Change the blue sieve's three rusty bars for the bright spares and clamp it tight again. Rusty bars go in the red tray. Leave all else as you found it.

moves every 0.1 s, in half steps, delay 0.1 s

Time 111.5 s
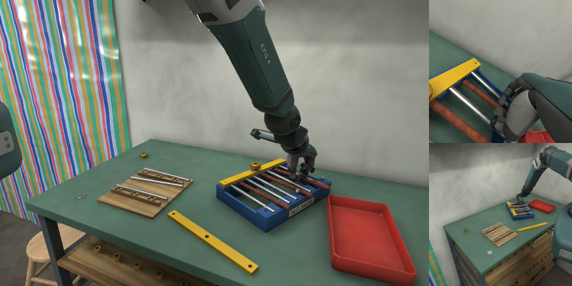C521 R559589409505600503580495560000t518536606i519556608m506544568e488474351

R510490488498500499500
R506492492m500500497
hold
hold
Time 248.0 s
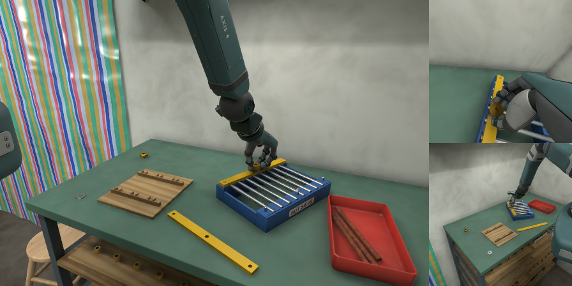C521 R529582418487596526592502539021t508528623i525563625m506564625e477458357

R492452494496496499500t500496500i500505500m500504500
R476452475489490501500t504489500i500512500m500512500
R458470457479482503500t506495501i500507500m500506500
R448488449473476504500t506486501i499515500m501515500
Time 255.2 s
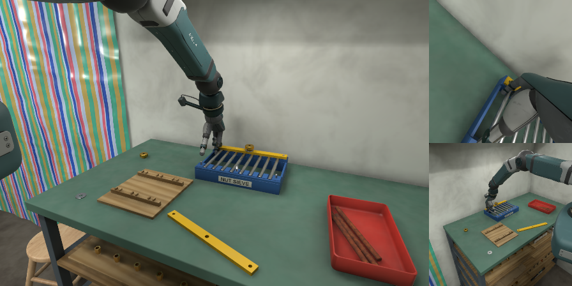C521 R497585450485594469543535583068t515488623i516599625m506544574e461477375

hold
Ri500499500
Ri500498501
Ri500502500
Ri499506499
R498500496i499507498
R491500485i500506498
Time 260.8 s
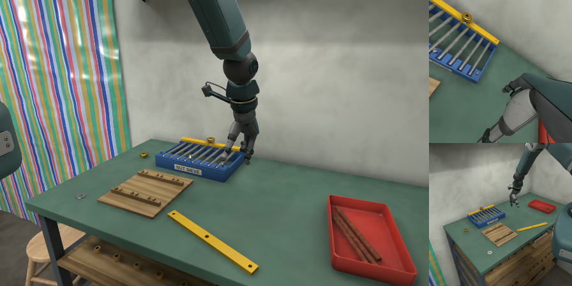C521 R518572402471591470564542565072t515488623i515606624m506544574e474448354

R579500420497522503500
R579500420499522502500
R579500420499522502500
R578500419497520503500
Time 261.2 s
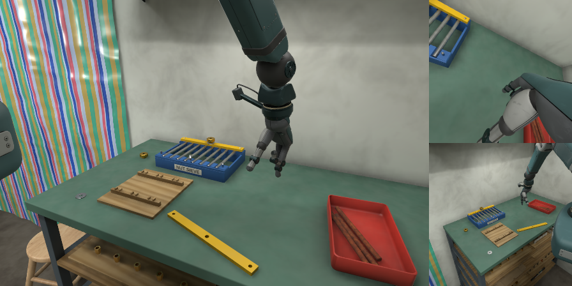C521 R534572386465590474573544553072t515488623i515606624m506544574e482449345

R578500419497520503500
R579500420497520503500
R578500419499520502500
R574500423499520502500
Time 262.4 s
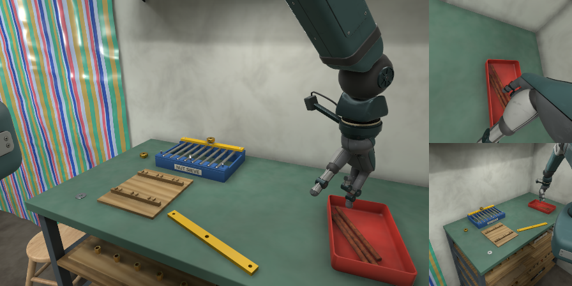C521 R558572361457588481581547535072t515488623i515606624m506544574e494458331

R494550508
R494550508501498498500
R491542508
R488532505500498500500
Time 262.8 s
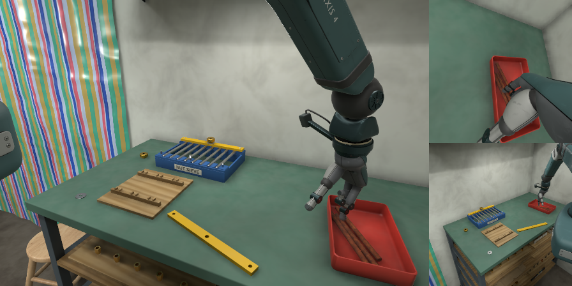C521 R557582362457588480580547536072t515488623i515606624m506544574e496464333

R484516507500498500500
R480506509500496500500
R477500512
R473500514500496500500
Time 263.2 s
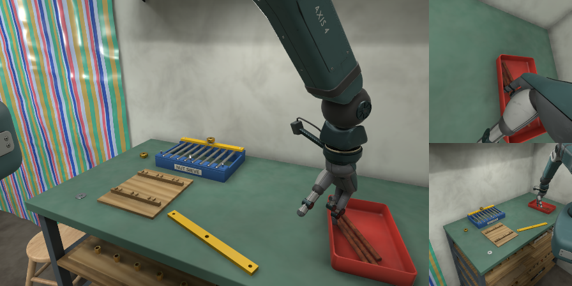C521 R554585364457588479580547538072t515488623i515606623m506544574e496465334

R466500519500494500500
R458500522500492500500
R451500527500490500500
R449500530500488500500
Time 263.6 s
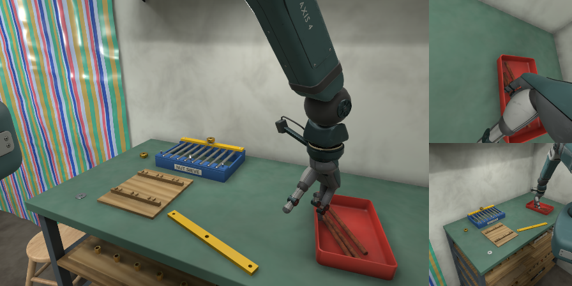C521 R547585368459588478578547541072t515488623i515606623m506544574e493462337

R445500532500488500500i501499501
R445498532500490500500
R445500532500490500500
R448500532499488502500
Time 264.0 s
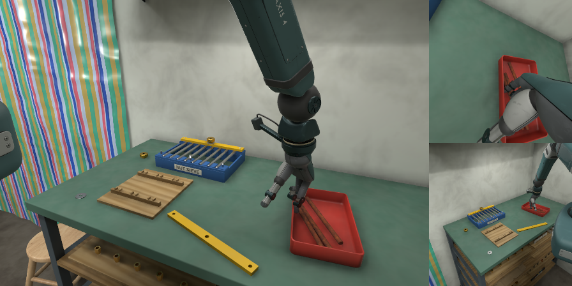C521 R536585374461588475575547547072t515488623i515606624m506544574e489457341

R446500531499488502500
R448500532500488500500i501499501
R449500530500488500500
R457498527500490500500
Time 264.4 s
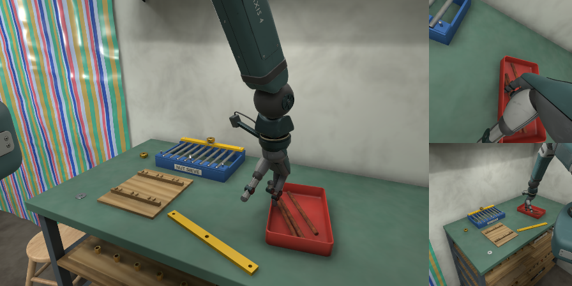C521 R525585380463588471570547553072t515488623i515606624m506544574e485454346

R480496515
R502490501500500500500
R510484498i500502499
R507476498500502500500
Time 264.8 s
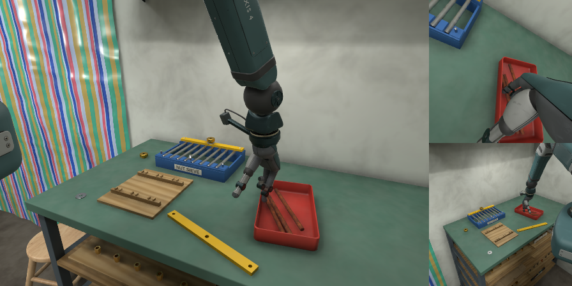C521 R522584382464588470569547555070t515488623i516603625m506544574e482453348

R503468500
R501468498
R500480500
R500492500
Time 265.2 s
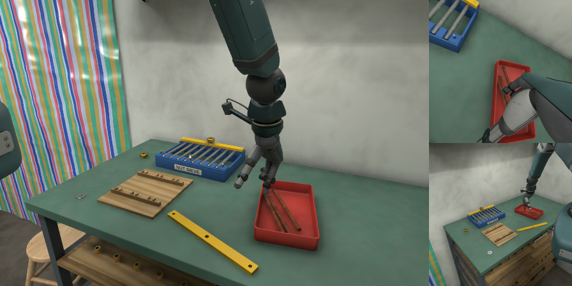C521 R523578382464588471569547555069t515488623i516601625m506544574e481449346

hold
hold
hold
hold
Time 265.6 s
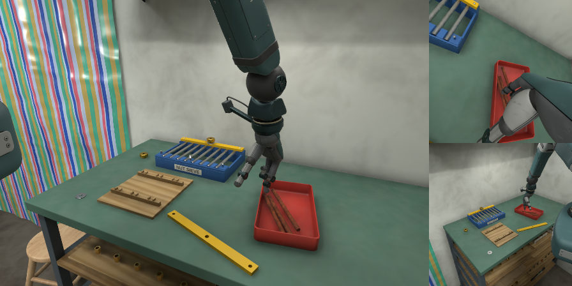C521 R523578382464588470569547555069t515488623i516601625m506544574e481448346

R495474496501500498500
R489450488504500495500t500505501i499495500
R473452470510498485500t500511501i499489500
R454476449516496474500t500513501
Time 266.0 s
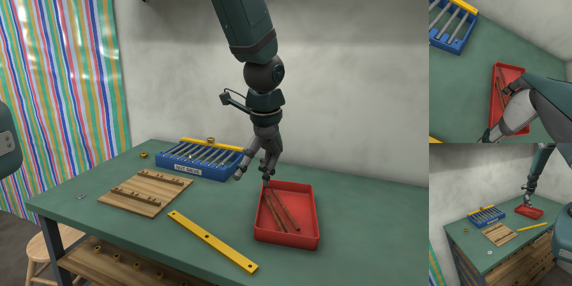C521 R521572380466590472570544556064t515491624i515597626m506544574e479443345

R443490440520496470500t500512498
R440496438521498468500t500511493i500493489
R442502439520498467500t500512485i501489482
R442510439518498468500t500511485i501490484
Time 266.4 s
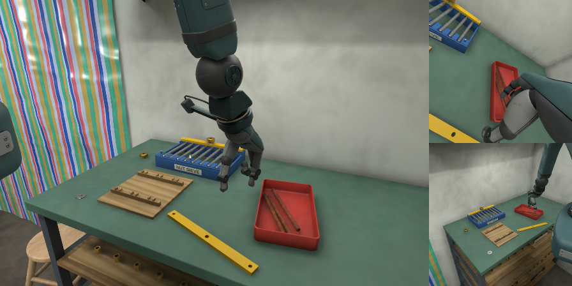C521 R511570369488598485576519562041t515507620i515584621m506544574e472431338

R448532444517498470500t501511489i501491491
R457556452514498473500t500503497i500500501
R473574470508500484500t501511496i501491497m500500498
R489578488504500493500t501504498i501496498m500500499
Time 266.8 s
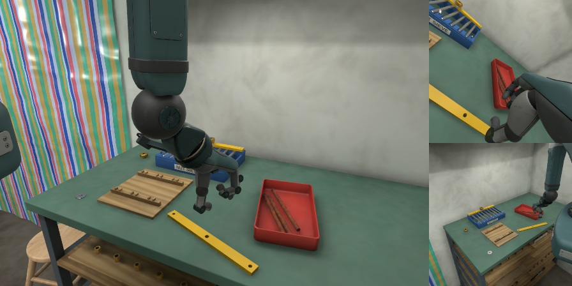C521 R501578358508600496577497564027t516518608i516576609m506544574e476436339

R500572497t501511496i502488495m500500498
R500562500t500498500i500498500m500500501
R500538500t500504499i501493498m500500499
R500516500t500496501i499505502m500500502
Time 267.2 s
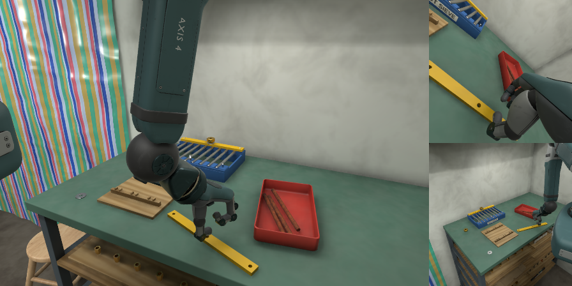C521 R501592358509600497577495564015t517525605i518567606m506543573e485452344

Rm500500501
Ri499506502
R499500502t500498501
R491508511500496500500
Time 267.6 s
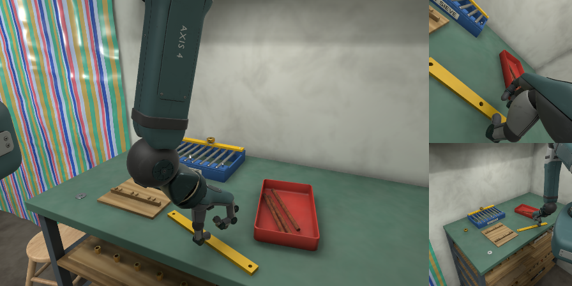C521 R501593358509600497577495564019t517523606i517571607m506543574e485454344

R481520520500492500500
R478526523500492500500
R481528520500492500500
R487526513
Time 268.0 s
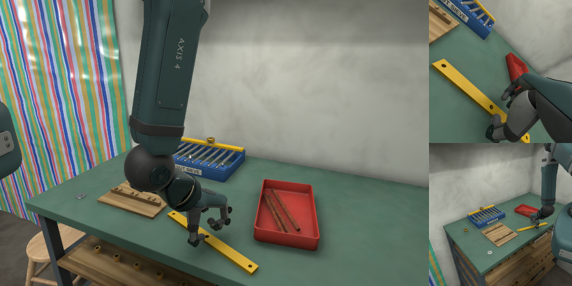C521 R497597361509600497574495567020t517522607i517571608m506543574e485457348

R495522506
hold
R500504500
hold
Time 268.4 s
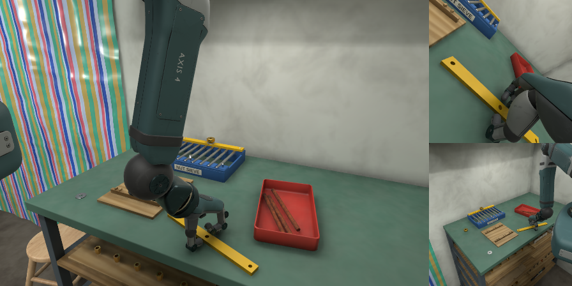C521 R496600362510600497573495568020t517522606i517571608m506543574e485462350

Rt501505500i501495500
hold
Ri500495500
Ri500495500
Rt500502500i500495500
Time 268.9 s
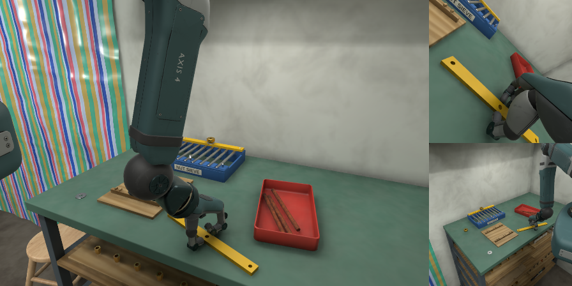C521 R496600362509600497573495568013t517526606i517566608m506543574e485462350

Rt500502500i501495500
Rt500498500i501495500
Ri500497500
Rt500507498i501494497m500500499
Rt501515494i502488492m500500497
Rt502521491i504484489
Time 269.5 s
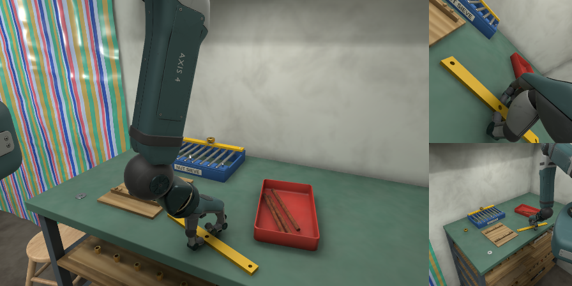C521 R496600363509600497573495568010t517526606i518560608m506543574e485462350

R500492500i504483489m500500497
R500484500t502520490i504481488m500500497
R500480500m500500497
R500480500m500500497
